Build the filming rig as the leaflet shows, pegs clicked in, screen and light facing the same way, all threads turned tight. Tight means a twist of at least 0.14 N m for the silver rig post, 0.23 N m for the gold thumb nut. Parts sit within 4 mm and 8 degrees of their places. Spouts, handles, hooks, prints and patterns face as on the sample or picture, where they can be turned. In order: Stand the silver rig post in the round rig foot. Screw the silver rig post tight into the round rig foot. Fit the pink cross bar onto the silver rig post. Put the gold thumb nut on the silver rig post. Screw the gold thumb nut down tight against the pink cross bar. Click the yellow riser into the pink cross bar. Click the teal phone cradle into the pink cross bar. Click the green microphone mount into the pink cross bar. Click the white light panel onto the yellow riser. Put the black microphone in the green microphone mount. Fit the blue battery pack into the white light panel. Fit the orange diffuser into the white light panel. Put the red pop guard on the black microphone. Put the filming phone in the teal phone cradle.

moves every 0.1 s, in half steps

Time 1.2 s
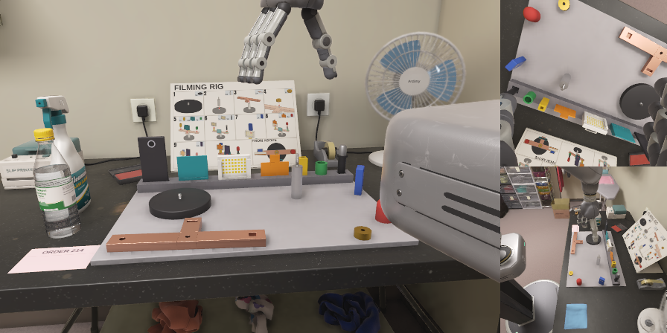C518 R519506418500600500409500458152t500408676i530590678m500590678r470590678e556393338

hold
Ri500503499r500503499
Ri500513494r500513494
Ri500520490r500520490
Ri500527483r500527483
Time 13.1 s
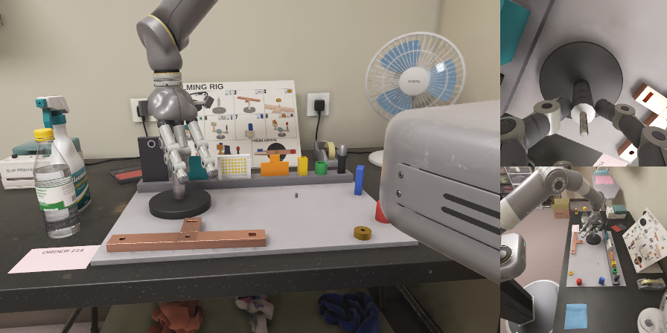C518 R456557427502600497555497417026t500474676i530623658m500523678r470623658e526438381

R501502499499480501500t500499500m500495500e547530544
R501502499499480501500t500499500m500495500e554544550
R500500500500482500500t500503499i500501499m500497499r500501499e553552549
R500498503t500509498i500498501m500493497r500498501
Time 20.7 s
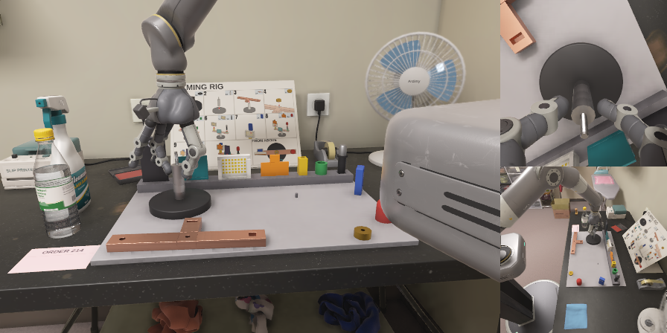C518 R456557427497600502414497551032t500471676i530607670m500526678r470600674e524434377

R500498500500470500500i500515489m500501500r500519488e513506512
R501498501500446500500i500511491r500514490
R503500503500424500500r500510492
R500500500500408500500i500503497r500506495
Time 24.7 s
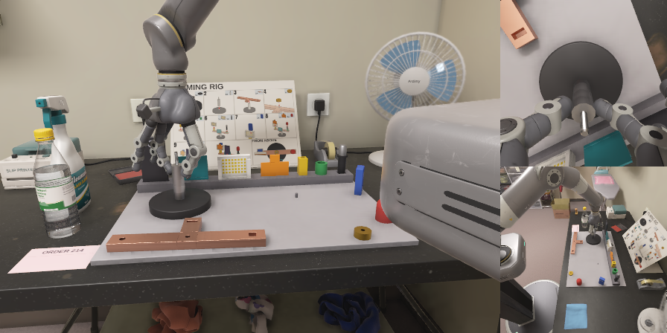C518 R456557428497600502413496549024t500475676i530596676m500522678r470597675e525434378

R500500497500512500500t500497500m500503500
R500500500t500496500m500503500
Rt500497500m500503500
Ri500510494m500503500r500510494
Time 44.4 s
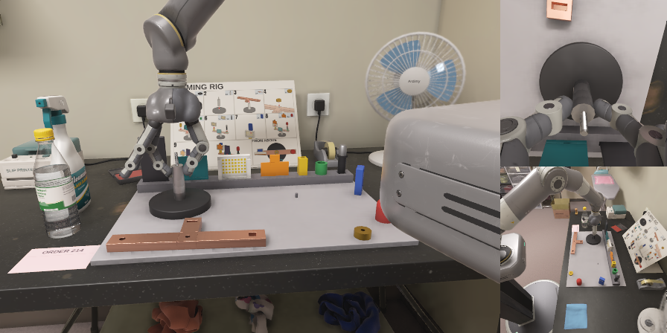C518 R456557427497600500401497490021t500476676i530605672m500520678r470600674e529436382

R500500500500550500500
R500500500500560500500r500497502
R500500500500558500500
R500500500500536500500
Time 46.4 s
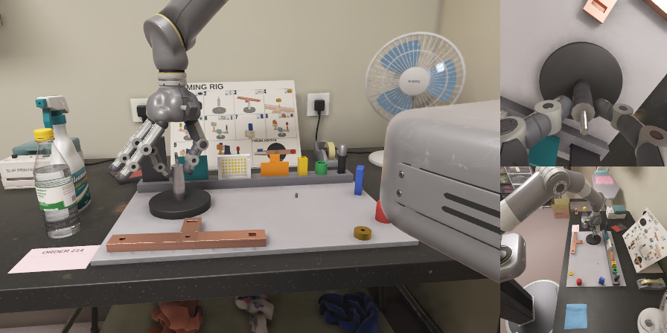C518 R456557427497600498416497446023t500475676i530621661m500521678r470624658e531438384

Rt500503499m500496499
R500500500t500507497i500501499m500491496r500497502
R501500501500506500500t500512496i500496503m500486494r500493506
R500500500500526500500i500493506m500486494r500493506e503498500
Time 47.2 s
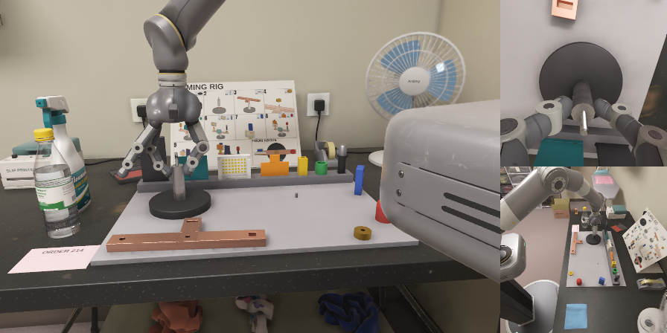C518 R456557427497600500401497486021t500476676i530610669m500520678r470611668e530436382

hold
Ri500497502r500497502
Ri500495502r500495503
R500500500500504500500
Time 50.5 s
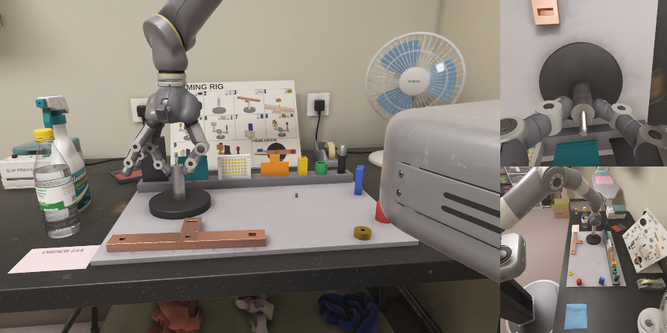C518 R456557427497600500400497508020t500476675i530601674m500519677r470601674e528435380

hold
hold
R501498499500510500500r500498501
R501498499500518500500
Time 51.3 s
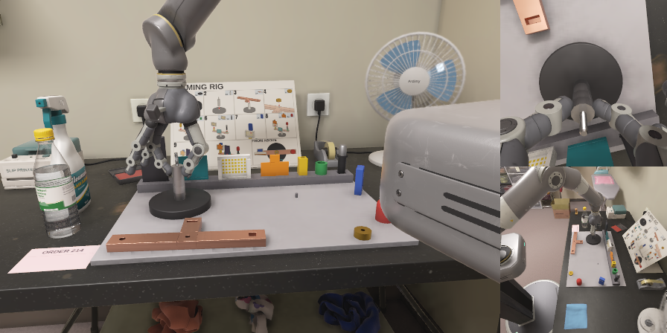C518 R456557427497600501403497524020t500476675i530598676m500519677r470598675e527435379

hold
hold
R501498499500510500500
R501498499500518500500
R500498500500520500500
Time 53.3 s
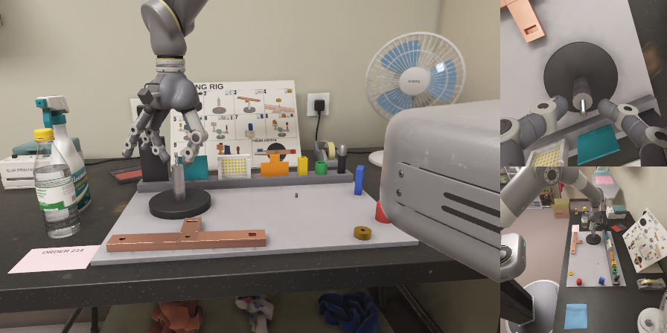C518 R456549427496600501407496537035t500470676i530612667m500528678r470612667e528430377

R508446480500476500500t500497500i500514489m500504500r500514490
R512476470500456500500t500488500i500509493m500512500r500508493
R513510460500436497500t500481500m500519500r500504496
R514530458500428497500t500475500i500503498m500525500r500505496
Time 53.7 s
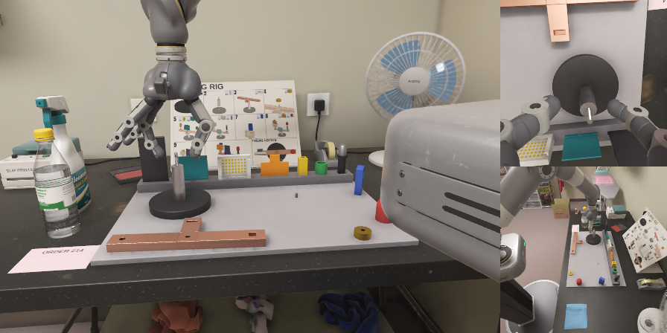C518 R459546420497600500400497499062t500457676i530623658m500542678r470620661e532425375

R513530460499428499500t500473500m500526500r500503497
R514528458500430500500r500504496
R514528458500430500500
R514528458501430499500
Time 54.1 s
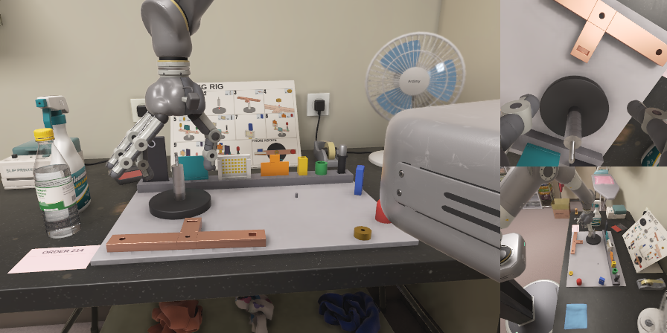C518 R462551412498600499412497453105t500435676i530624657m500563678r470624657e536425377

R514528458501428499500t500498500
R511528459500428500500i500500499
R513528460499430499500
R514528458500430500500i500501499
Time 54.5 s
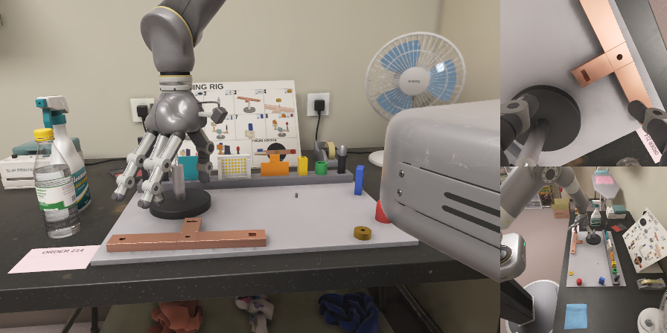C518 R465559401499600498456498410107t500434676i530624657m500564678r470625657e538426379

R514528458500430500500e510508512
R515532457501434499500e506512511
R513534460501444499500
R509532470500466500500
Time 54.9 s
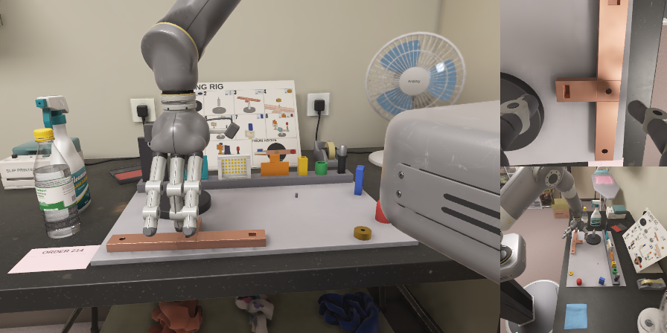C518 R468565393500600499498499400107t500434676i530625657m500564678r470625657e539428381

R504526481500486500500
R503516491
hold
R501500501
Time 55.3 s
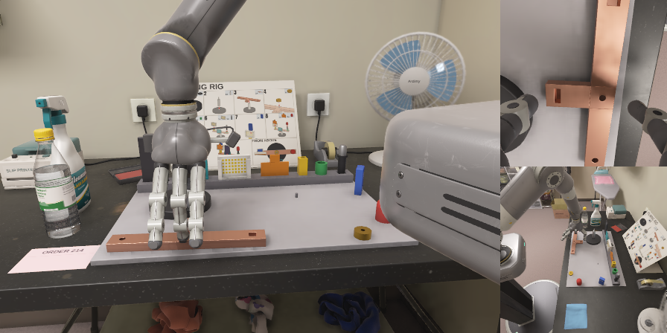C518 R469568391500600499504499400107t500434676i530625657m500564678r470625657e538429381

hold
hold
hold
R500508500t500502500m500498500
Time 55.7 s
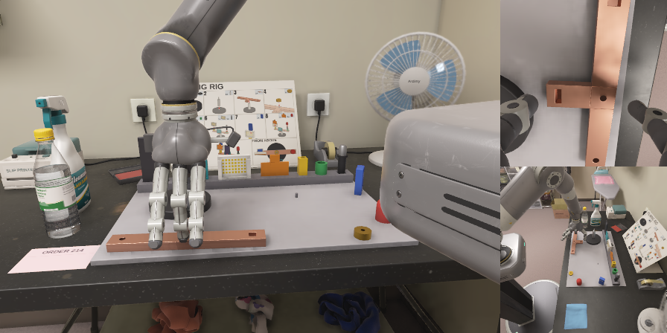C518 R469569391500600499504499400107t500434676i530625657m500564678r470625657e538429381

R501516501t500507500i500496503m500490500r500496504
R501522501t500503500i500499500m500497500r500500501
R500522500t500509500i500496503m500488500r500496504
R499520499t500499500i500503498m500503500r500501499
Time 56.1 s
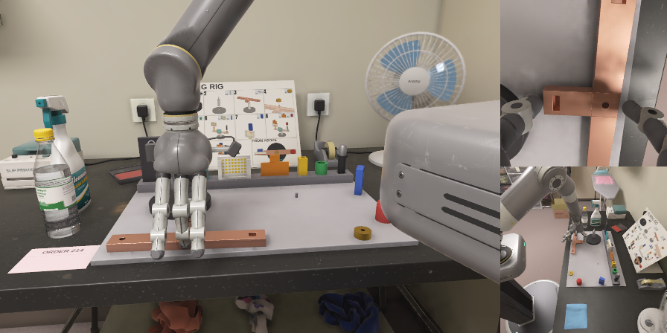C518 R469573391500600499504499400092t500440676i530622659m500555678r470622659e536432382

R500516500t500501500m500498500
R500512500t500496500m500496500
R500506500m500496500
Rm500496500
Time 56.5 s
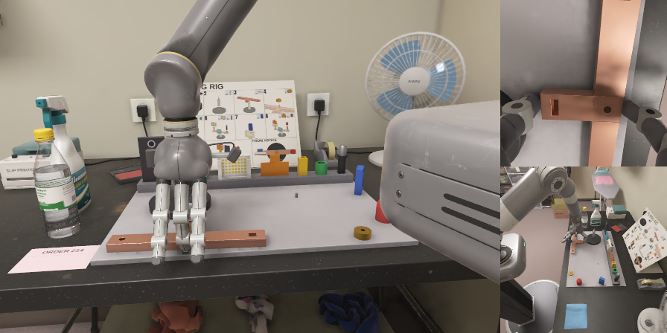C518 R469576391501600499504499400094t500437676i530625657m500554678r470622659e535434383

Rt500508500i500498501m500492500r500501499
Rt500515499i500495504m500483498r500498502
Rt500519499i500493506m500475496r500494505
R500496500i500492506r500492507
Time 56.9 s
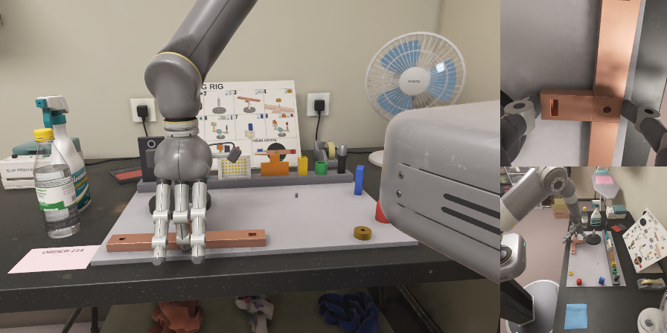C518 R469576391500600499504499400088t500440676i530619661m500552678r470618663e535434383

R500484500t500519499i500492506m500474496r500492506
R500468500i500492506r500493505
R500442500i500492505r500494504
R500418500i500492505r500494504
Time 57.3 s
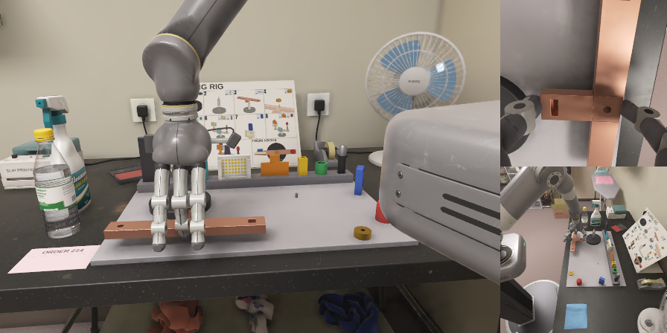C518 R469569391500600499504499400088t500440676i530610668m500552678r470610669e537429381

R500408500499504501500i500492505
R500412500497514500500i500492505r500496502
R499430504499540499500i500492505
R497448506499562499500
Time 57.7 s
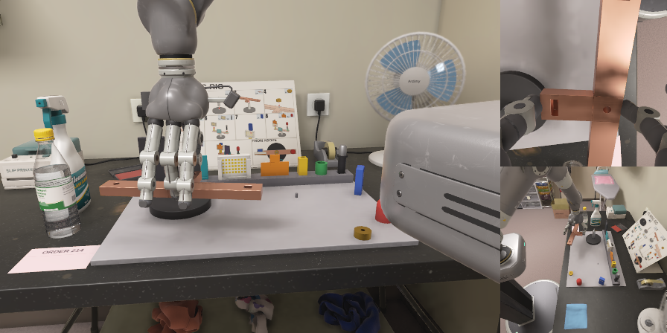C518 R468550392500600499483499402088t500440676i530600675m500552678r470604672e543419375

R497462509499574499500i500497501r500496502
R496466510500576500500
R495470514500576500500r500495502
R494472516500576500500i500497501r500496502
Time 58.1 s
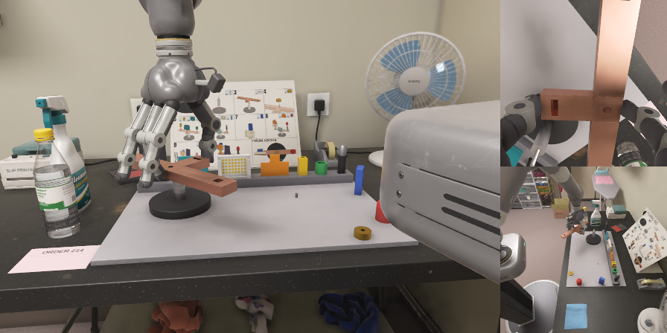C518 R467543395499600499431499428088t500440676i530597675m500552678r470599675e542414369

R494474519499576499500e494492489
R492476523500576500500r500496501
R491482527499576501500
R491486527499574501500
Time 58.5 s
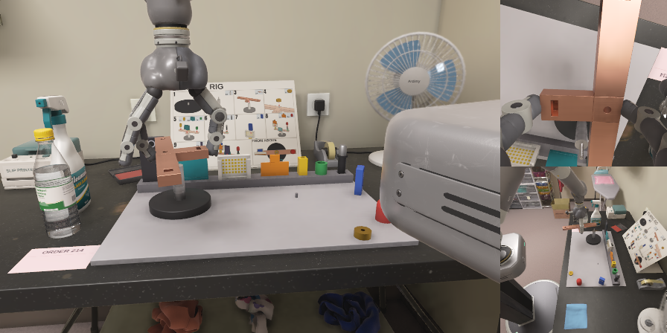C518 R465539400499600499402499479088t500441676i530595676m500552678r470594676e540413366

R491490527500574500500
R490492529500576500500
R487496529500576500500
R488498530501576501500
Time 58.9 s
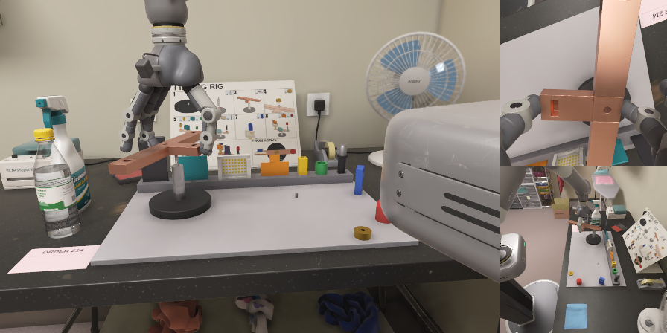C518 R463538406499600500407499536088t500441676i530595676m500552678r470594676e535414365

R488498530501576501500
R491498530500576500500
R491500530500576500500
R488500530501574501500
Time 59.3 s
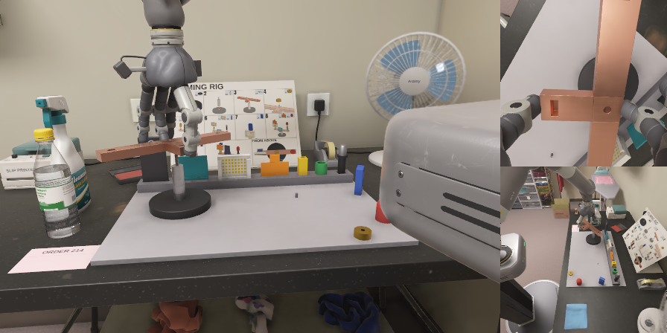C518 R461538412499600500437500578088t500441676i530595676m500552678r470594676e530416364

R487500532501574501500
R487504534501570501500
R490512532501548501500
R492516523501524501500
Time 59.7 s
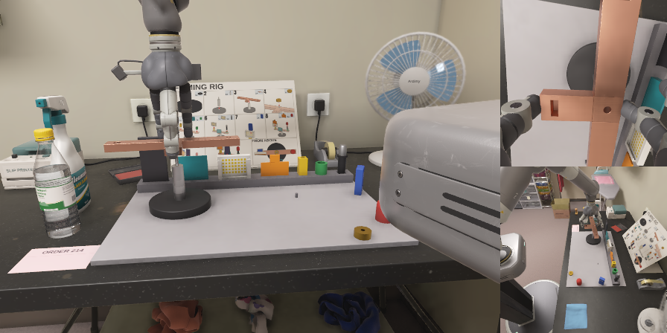C518 R458540419499600501482499598088t500441676i530595676m500552678r470594676e524420365

R496510510
R499500504503502500500
hold
hold
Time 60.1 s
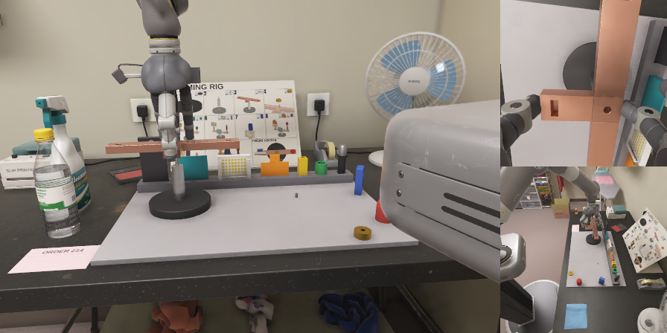C518 R457541421499600502486498599088t500441676i530595676m500552678r470594676e523422365

R501498499
R501500499503500500500
R501504499506500497500
R501504499
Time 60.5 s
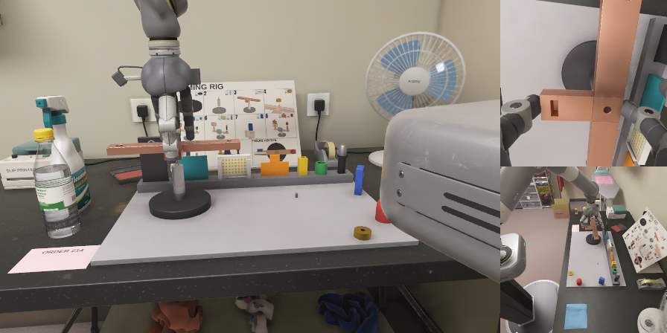C518 R458542420501600504486496599088t500441676i530595676m500552678r470594676e523422364

R499502499
R500504500
R500506500
R500506500
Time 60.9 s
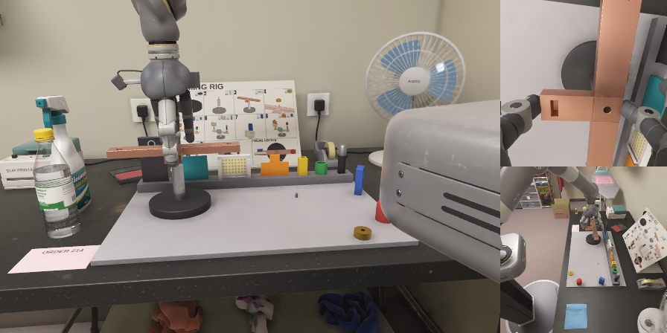C518 R457544420501600504486496599088t500441676i530595676m500552678r470594676e522422365

R500506500
R501508499
R501508499
R500508500
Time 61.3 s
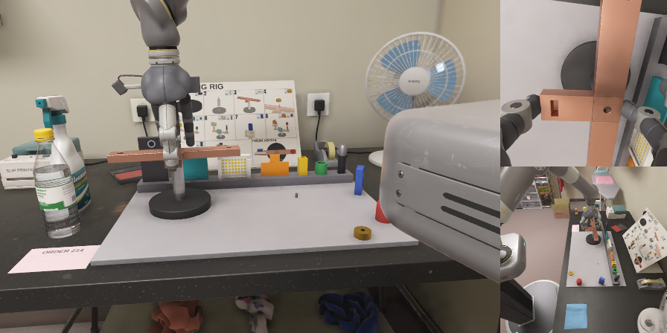C518 R457546420501600504486496599088t500441676i530595676m500552678r470594676e521423365

R500508500
R500508500
R501508501
R501508501
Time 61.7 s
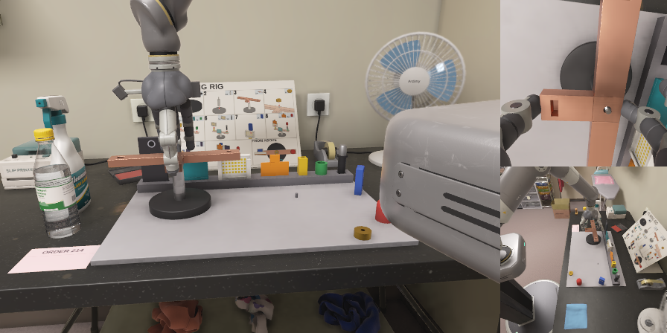C518 R457549421501600504486496599088t500441676i530595676m500552678r470594676e521424366

R501508499
R501508499
R500508500
hold
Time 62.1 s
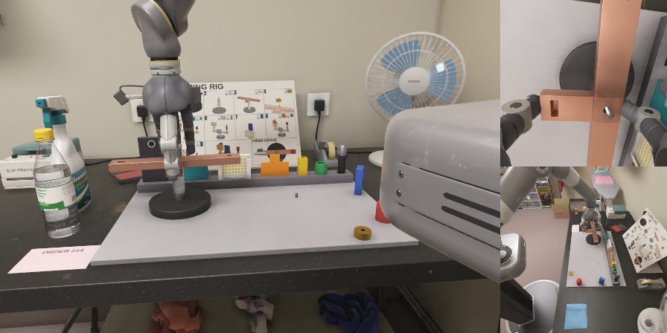C518 R457551420501600504486496599088t500441676i530595676m500552678r470594676e520425366

hold
hold
R501502499500502500500t500514500m500480498
Rt500505500m500493500
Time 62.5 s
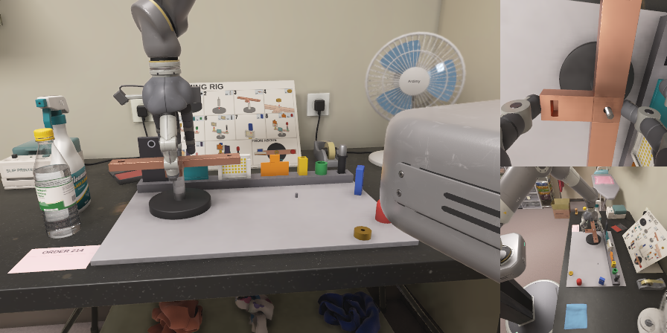C518 R457551420501600504487496599089t500440676i530595676m500552678r470594676e520425366

Rt500499500m500501500
R500500500t500498500m500502500
R501492501t500498500
R501480501e511492502
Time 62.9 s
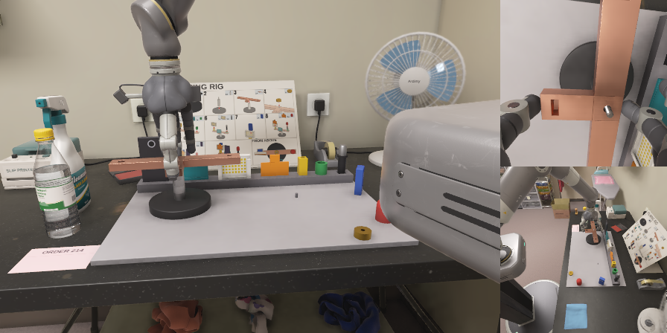C518 R457550420501600504487496599093t500438676i530595676m500555678r470594676e520425366

R504460498t500498500i500502499m500501500r500502499
R513448495500496500500t500492500i500530481m500496500r500530481
R543458483500484500500t500499500m500488500r500530481
R578476472500470500500m500488500
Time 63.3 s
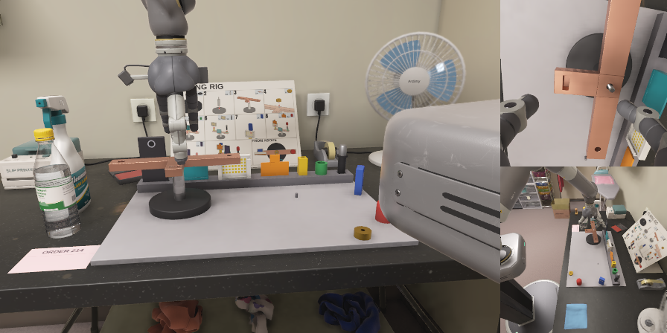C518 R464541418500600504478496597090t500435676i530621660m500548678r470621660e526418364

R598494468497452500500i500507494m500488500
R602508467497438500500t500503500m500488500
R602514464499434499500t500507500m500490500
R603512462499434499500t500512500m500495500
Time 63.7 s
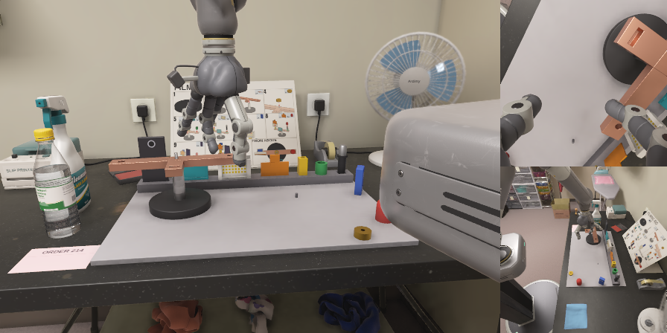C518 R487542410498600504437496577072t500439676i530625657m500535678r470624657e542408361

R603512462499432499500t500513500m500497500
R603514465499432499500t500512500
R603514465497432497500t500512500
R603512465497432497500t500512500
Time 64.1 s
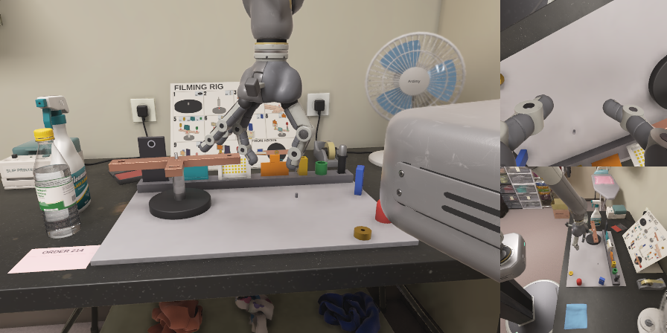C518 R510545403498600502406497534056t500454676i530625657m500533678r470624657e557402358

R602512467499432499500t500512500
R602514464499434499500t500502499m500495499
R602516464499434499500t500507498i500497503m500486496r500495505
R601518465500432497500t500502500i500500499m500499500r500501500
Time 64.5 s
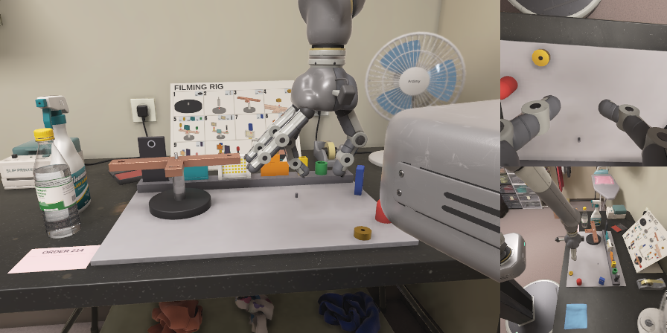C518 R532549395497600500401497483040t500462675i530623658m500525676r470623658e570398353

R595532468500438497500t500508499i500498501m500494499r500497502
R587550471500446497500t500502501i500502498m500508502r500502498
R563568479499466499500r500503497
R538574486499484499500r500503497
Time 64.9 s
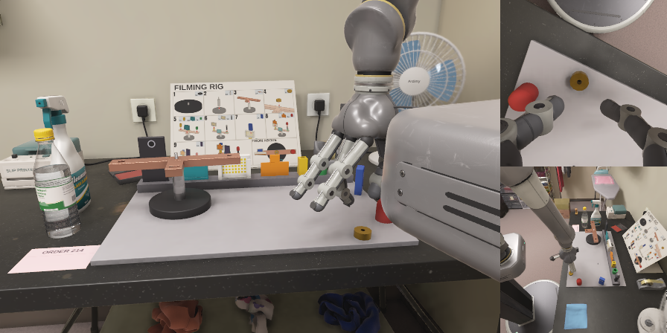C518 R549561390498600499413498451043t500465676i530625657m500531678r470621660e578401357

R517560494r500505496
R504540498
R500518500
R500506500r500503497
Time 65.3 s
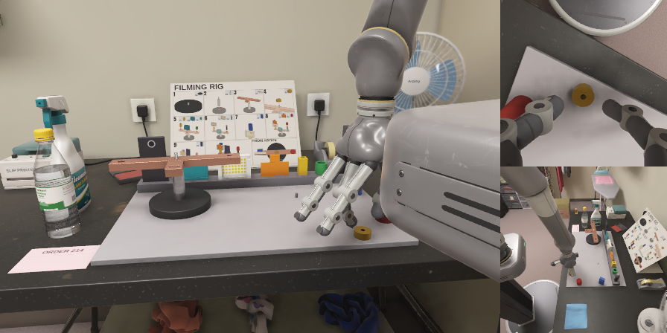C518 R550568389499600499413498450045t500464676i530625657m500533678r470623658e574406366

hold
hold
R499506501t500501500m500499500r500502498
R499516501t500504499i500498501m500495499r500502498
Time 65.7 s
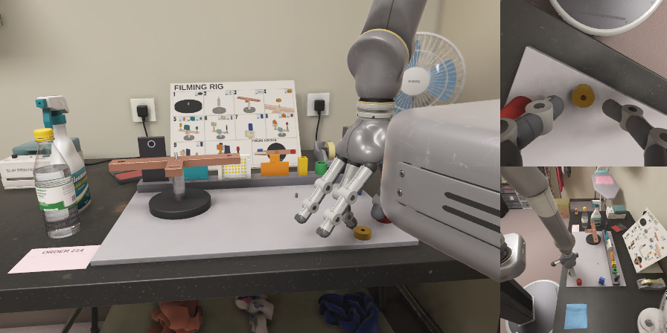C518 R550570389499600499413498450044t500465676i530625657m500532678r470622660e573407366

R499520501t500503500i500500501m500498500r500503497
R500522500t500504499i500499501m500494499r500502498
R500518500t500500501i500501499m500500501r500503497
R501516499t500504500m500497500
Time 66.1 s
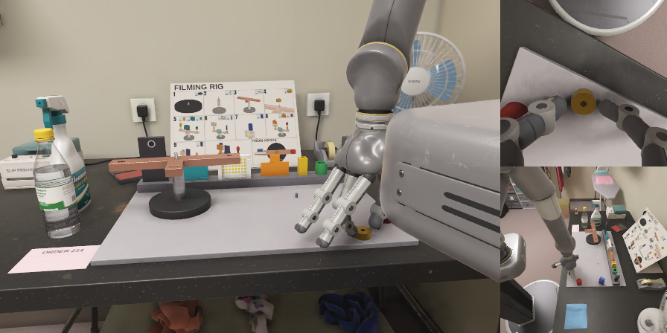C518 R550574389499600499413498450038t500468676i530624658m500529678r470620661e570410370

R500510500t500504500i500501499m500496500r500504496
R500504500t500505500m500495500
Rt500505500m500495500
Rt500505500m500501500
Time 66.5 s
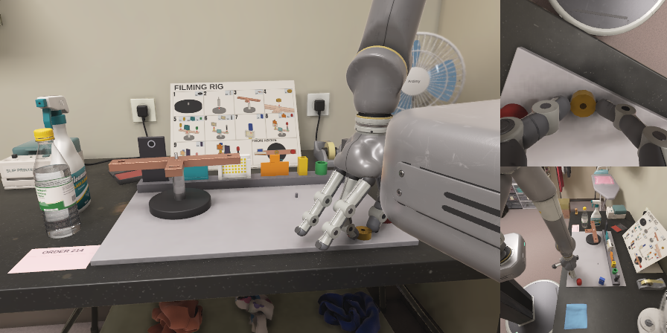C518 R550575389499600499413498450029t500472676i530625657m500525678r470620661e569410371

Rt500501499m500498499
Rt500505498i500497503m500491497r500503498
Rt500508497i500494505m500484495r500498501
R500488500t500510497i500493506m500483495r500494505
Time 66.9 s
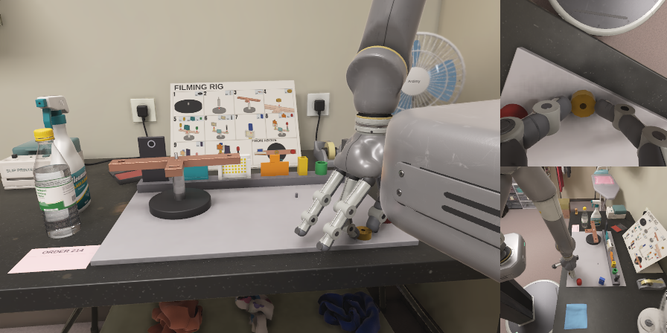C518 R550575389499600499413498450026t500473675i530621660m500523677r470619662e569411371

R494474503i500492506r500492506
R474468511500494500500t500511497i500492506r500492506
R447468522500488500500i500492506r500492506
R428468531500476500500i500492505r500492505
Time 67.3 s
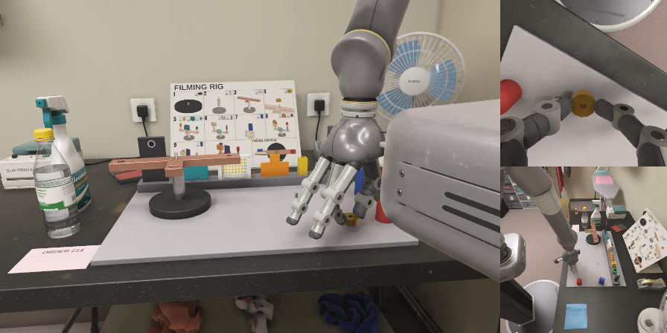C518 R542568392499600499417499445025t500474676i530611667m500522678r470610669e571408368

R416464537500464500500i500492505r500495503
R414464537500456500500t500510497i500492505
R411464537500452500500i500492505r500496502
R411464537499452501500i500492504
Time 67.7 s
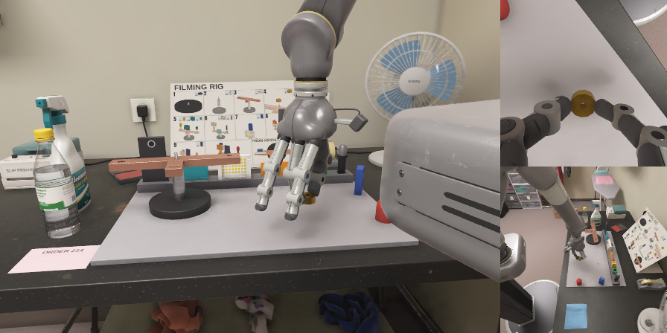C518 R523560400500600499440499420025t500474676i530601673m500522678r470604672e569409369

R412464539499452501500i500493503r500495502
R414464537501452501500i500495502r500496502
R414464537501452501500i500497501r500495502
R412462536500452500500i500498501r500495502
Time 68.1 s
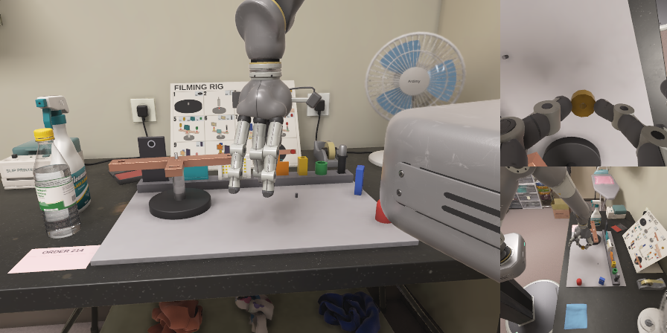C518 R503552408500600498474498403025t500474676i530595676m500522678r470598675e565413374

R412464539500452500500
R412464536501452501500
R414464537501452501500
R414462537501452501500
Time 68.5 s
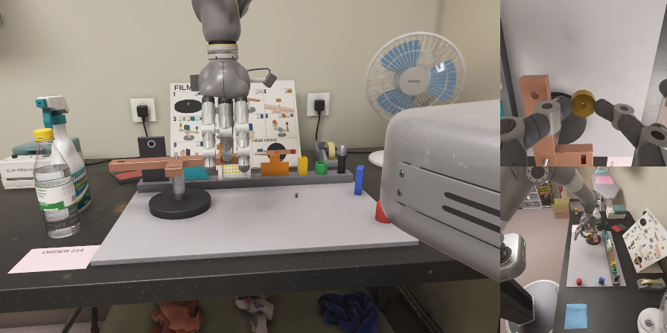C518 R484544416501600498511498401025t500474676i530595676m500522678r470596676e558419379

R414464537500452500500
R411466537500454500500
R412472536501460501500
R421486533501472501500
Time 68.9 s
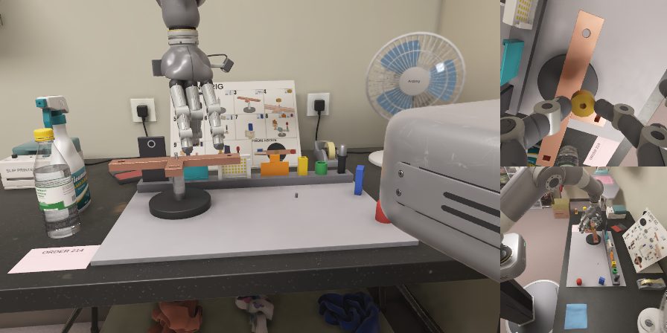C518 R464537424501600498542498409025t500474676i530594676m500522678r470596676e546428384

R433500528501484501500
R458516519
R483524509
R497516503501500501500
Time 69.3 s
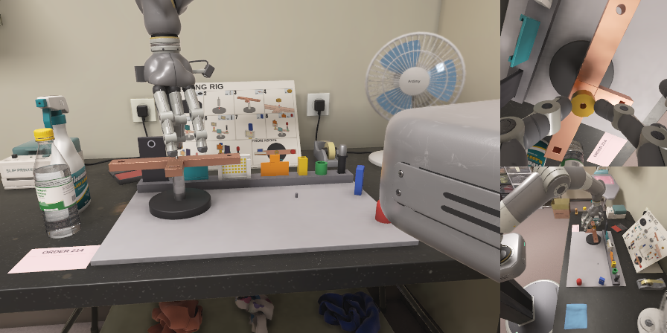C518 R456541427501600498546498411025t500474676i530594676m500522678r470596676e538436386

hold
hold
hold
hold
R500502500e502506504
